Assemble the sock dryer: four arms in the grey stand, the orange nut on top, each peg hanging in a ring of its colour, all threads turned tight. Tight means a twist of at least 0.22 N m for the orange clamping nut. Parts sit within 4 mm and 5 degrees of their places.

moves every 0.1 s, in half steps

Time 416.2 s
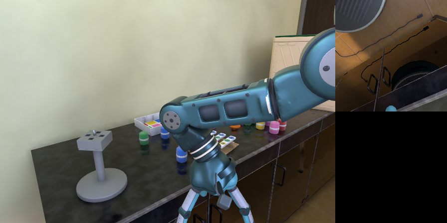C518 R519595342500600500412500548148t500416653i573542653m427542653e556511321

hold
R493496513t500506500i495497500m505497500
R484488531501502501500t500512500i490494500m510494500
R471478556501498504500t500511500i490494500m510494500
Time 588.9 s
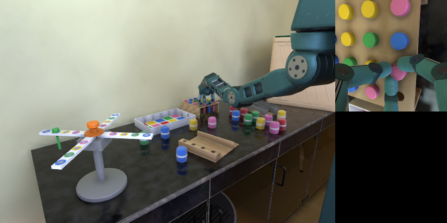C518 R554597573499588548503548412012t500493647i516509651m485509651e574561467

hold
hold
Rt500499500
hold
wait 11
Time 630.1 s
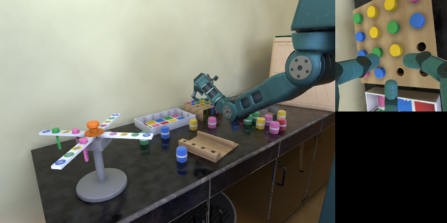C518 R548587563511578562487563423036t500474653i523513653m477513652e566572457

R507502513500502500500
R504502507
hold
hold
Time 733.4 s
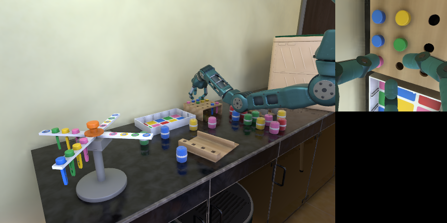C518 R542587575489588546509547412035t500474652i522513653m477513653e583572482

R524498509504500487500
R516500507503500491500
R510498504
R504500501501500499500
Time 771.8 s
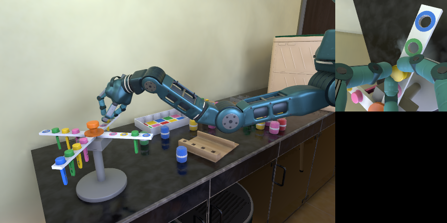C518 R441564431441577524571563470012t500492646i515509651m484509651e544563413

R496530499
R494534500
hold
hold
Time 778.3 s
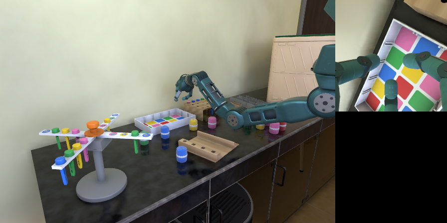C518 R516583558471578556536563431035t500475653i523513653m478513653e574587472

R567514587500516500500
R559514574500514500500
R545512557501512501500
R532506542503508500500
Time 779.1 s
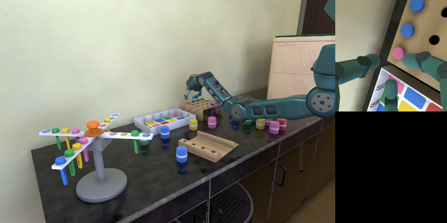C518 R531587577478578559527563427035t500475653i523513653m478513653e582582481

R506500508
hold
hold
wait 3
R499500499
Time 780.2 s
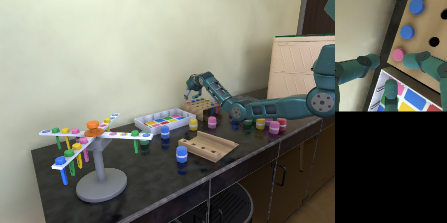C518 R531587577478578559527563427035t500475653i523513653m478513653e582582481

R497512514
R493522527
R492526534500502500500
R492524531
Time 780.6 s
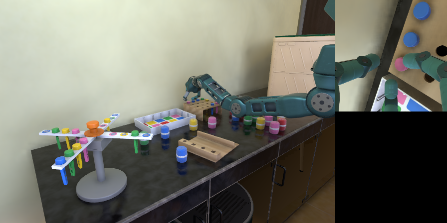C518 R530591583479578559526563427035t500475653i523513653m478513653e582578483

R493524519
R496526507
R499524501
R500518500
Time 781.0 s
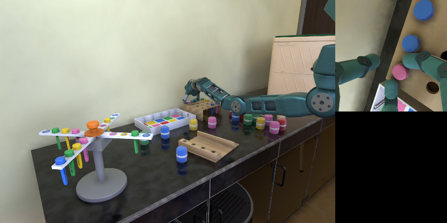C518 R529596584479578559526563427035t500475653i523513652m478513652e582576484

R500508500
hold
R500506500
Rt500503500i498499500m502499500
Rt500509500i493496500m507496500
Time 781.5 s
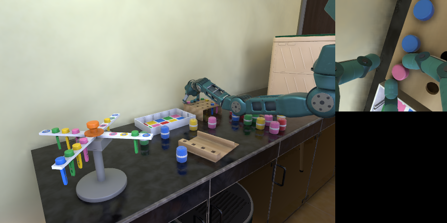C518 R529596584479578560526563427033t500475653i522513652m479512652e582576483

R500506500t500509500i492496500m507496500
R500504500500500500500t500504498i495497498m505497498
Rt500506496i491495495m509495495
Rt500509494i485492491m515491491
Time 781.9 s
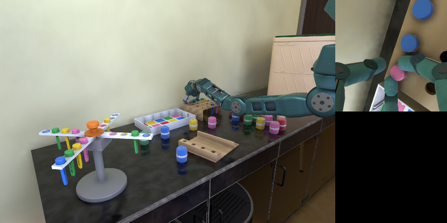C518 R529597584479578559526563427019t500484651i517510652m484509652e582576483

R501502501t500509496
R501500501t500505498
Rt500501500i486492493
hold
hold
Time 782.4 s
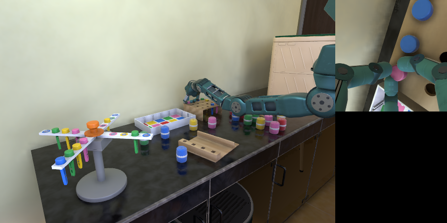C518 R529597585479578559526563427013t500492647i516509651m484509651e582576483

hold
hold
hold
hold
hold
hold
hold
R499500499
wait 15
R501500501
hold
hold
hold
hold
hold
hold
hold
hold
hold
hold
hold
hold
hold
hold
R499500499
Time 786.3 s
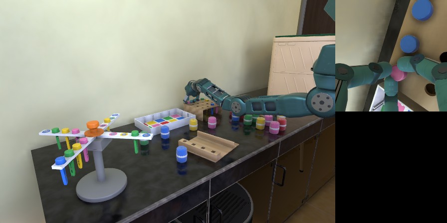C518 R529597585479578559526563427013t500492647i516509651m484509651e582576483

hold
R499496499
R500492500
R500488500
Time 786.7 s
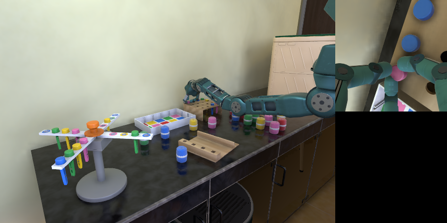C518 R529596584479578559526563427013t500492647i516509651m484509651e582576483

R500490500
R500490500
R500492500
R500490500
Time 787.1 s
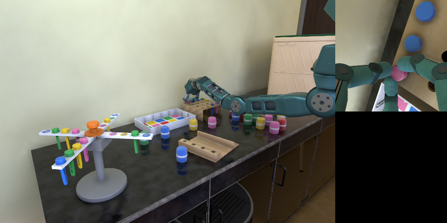C518 R529594584479578559526563427013t500492647i516509651m484509651e582575484

R500488500
R500476500
R500464500
R500454500
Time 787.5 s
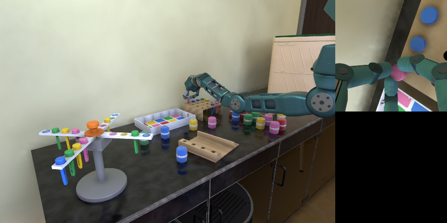C518 R529588584479578559526563427013t500492647i516509651m484509651e581573484

R503452500
R503468500
hold
hold
hold
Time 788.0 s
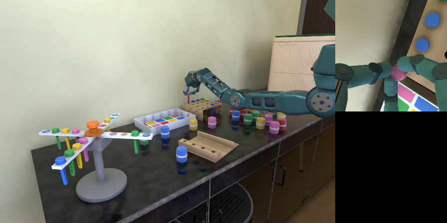C518 R529583584479578559526563427013t500492647i516509651m484509651e581570485

hold
R500480500
R499458496
R491444478500498500500
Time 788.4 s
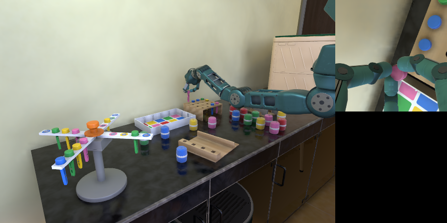C518 R529577584479578559526563427013t500492647i516509651m484509651e581567485

R482444452500496500500
R469452420500492500500
R459464396500490500500
R454476383500490500500
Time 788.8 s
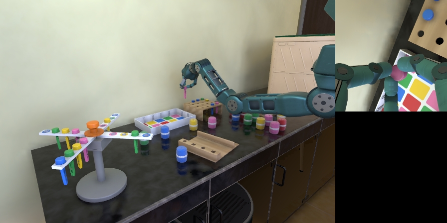C518 R522568566475577558530564429013t500492647i516509651m484509651e576573480

R455480379500490500500
R457482381499488499500
R455480382499488499500
R455480382499488499500
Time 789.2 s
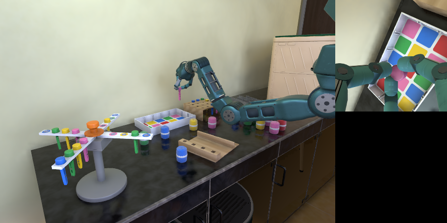C518 R512564542470577556536564432013t500492647i516509651m484509651e568580470

R454482381499488499500
R454482381499488499500
R455480382500488500500
R455480382499488501500
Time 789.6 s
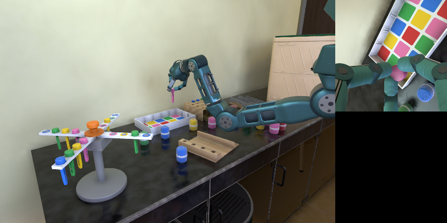C518 R502560517465577554542564435013t500492647i516509651m484509651e560583458

R455480382497488500500
R455480382499486499500
R455480382500486500500
R454480381500486500500
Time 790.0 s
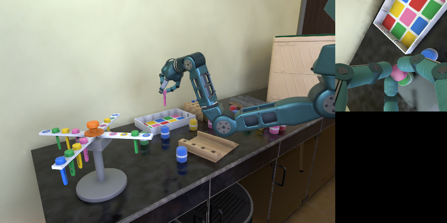C518 R491556492460577550548563439013t500492647i516509651m484509651e552581444

R455480382500486500500
R457482381499486499500
R455480382500486500500
R455480382500484500500
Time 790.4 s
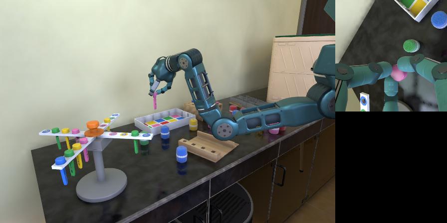C518 R481552467456577545554563445013t500492647i516509651m484509651e547577428

R455480382500484500500
R455480382500486500500
R455480382500486500500
R455480382499484501500
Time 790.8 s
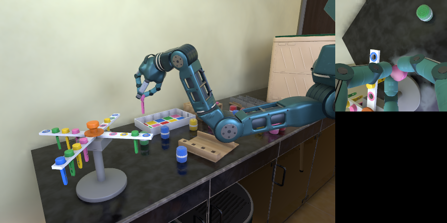C518 R471548442452578541560563451013t500492647i516509651m484509651e544571413

R457480383499484501500
R457482383500484500500
R457482383500486500500
R460484392500486500500
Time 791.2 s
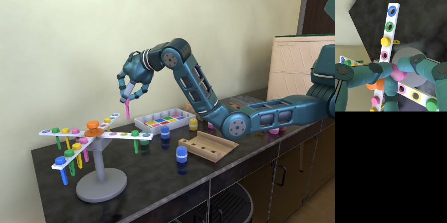C518 R461544417448578535565563457013t500492647i516509651m484509651e544562399

R464486404499486501500
R472490426499490501500
R479492444499492501500
R485494461
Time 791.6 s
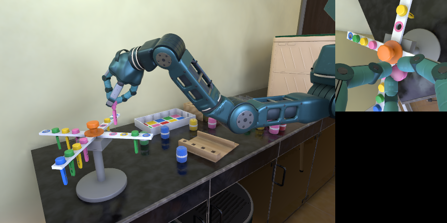C518 R455542402445578531568563462013t500492647i516509651m484509651e545554392

R488496472500496500500
R493498479500496500500
R494500486
R497500492
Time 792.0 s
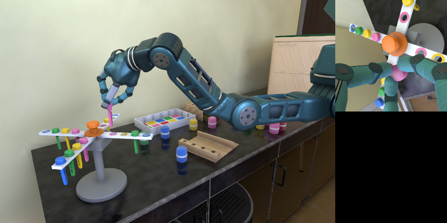C518 R453542398445578530568563463013t500492647i516509651m484509651e546551390

R500498497
hold
hold
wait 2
R501500501
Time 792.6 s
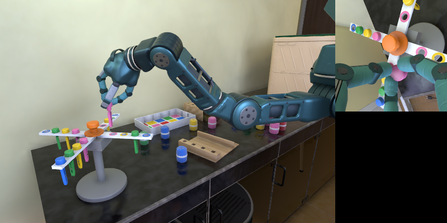C518 R453541398445578530568563463013t500492647i516509651m484509651e546550389

hold
R501500501
hold
R500500503
hold
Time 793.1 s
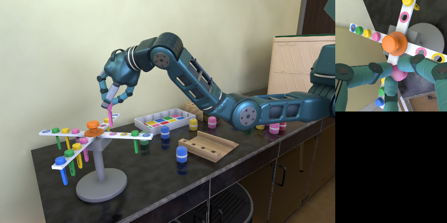C518 R454541398445578530568563463013t500492647i516509651m484509651e546551389

R499504507t500502499i484491491m516491491
R496514518
R493524527m517490491
R493530524
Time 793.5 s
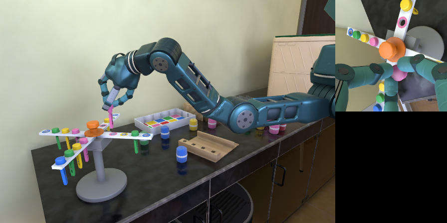C518 R453545402445578530568563463012t500494646i516509651m485509651e545554392

R495528514
R499524504
R500520500
R501520499
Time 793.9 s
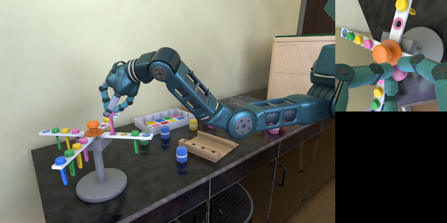C518 R452550403445578530568563463011t500494646i516509651m485509651e545559393

R500518500
hold
R500504503
hold
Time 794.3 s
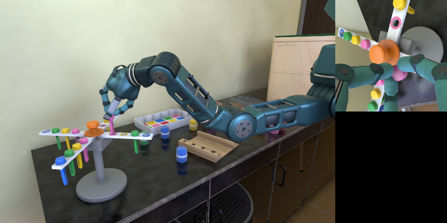C518 R452552404445578530568563463011t500494646i516509651m485509651e545561393

hold
R500520500
R500540500
R500550500
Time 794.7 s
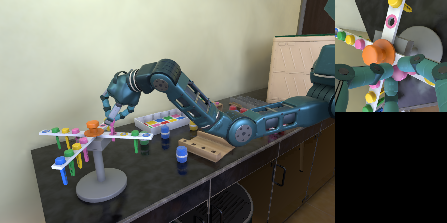C518 R452557404445578530568563463011t500494646i516509651m485509651e545564393

R500544500
R500536500
R500526500
R499522501
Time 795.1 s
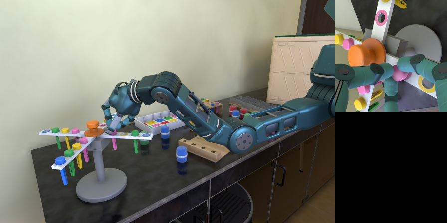C518 R452564404444577530568563463011t500494646i516509651m485509651e547571393

R497524500
R496530501500500497500
R494530503
R494524503
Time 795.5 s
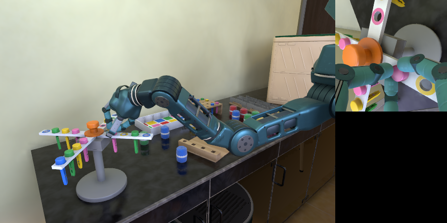C518 R452566404444577530568564463011t500494646i516509651m485509651e547573393

Rm516491491
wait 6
R497510503
R500500503
R500498503t500495502i489494495m511494495
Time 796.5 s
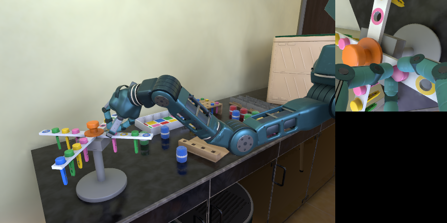C518 R452566404445578530569563463011t500494646i516509651m485509651e547572393

Rt500487505i499499499m501499499
Rt500482506i506503501m494503501
Rt500486504i507504501m493504501
Ri507504502m493504502
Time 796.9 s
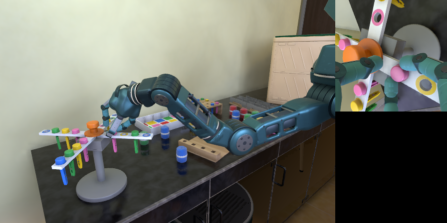C518 R452566404445578530569563463028t500477652i520512652m481511651e547572394

Ri503502501m494504502
R500502497m494504502
R500500497i499500500
R500484497m494504502
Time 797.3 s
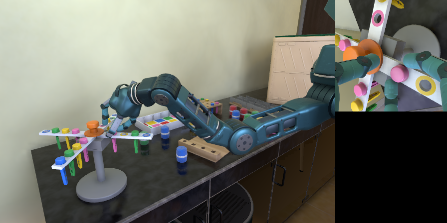C518 R452566404445578530569563463036t500475652i523513653m477513653e547572394

R500462503m499500500
R509446522500502500500m502499500
R516448549500508500500m503498499
R526468583500512500500
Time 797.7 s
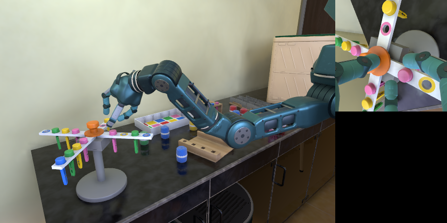C518 R454556409446578531568563462036t500475652i523513653m476514653e545566395

R533490610500516500500
R538508622500518500500
R538516622500518500500
R539522621500518500500
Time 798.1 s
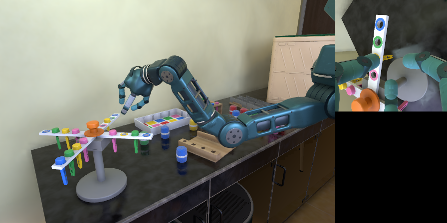C518 R462556433450578537563563454035t500475652i523513653m477513652e545573407

R540522620500518500500
R543520619500518500500
R545520618500520500500
R546520617500520500500
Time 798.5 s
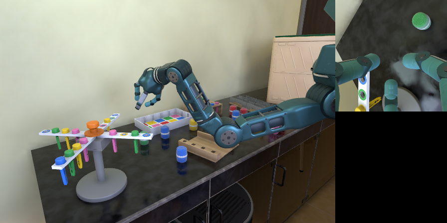C518 R472561458455578543556563446035t500475652i523513653m477513652e547580420

R546520617501520499500
R547520615501518499500
R550520615500518500500
R554520614500520500500
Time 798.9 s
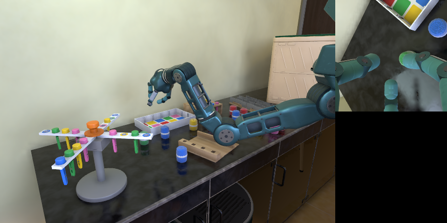C518 R483565482461578549548563439035t500475652i523513653m477513652e551585434

R557518614500520500500
R560518611500518500500
R561518609500518500500
R564520609501520499500
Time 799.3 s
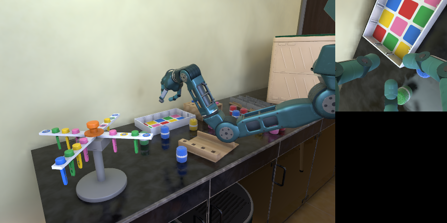C518 R496569505468578554539563432035t500475652i523513653m477513652e557588447

R566520608501520499500
R567518603501518501500
R568518602501518501500
R573520603500518500500
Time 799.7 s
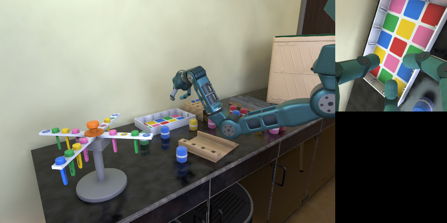C518 R511573527476578558529563428035t500475652i523513653m477513652e564591458

R574520602500518500500
R575520601500518500500
R578520598500518500500
R579520596501518499500
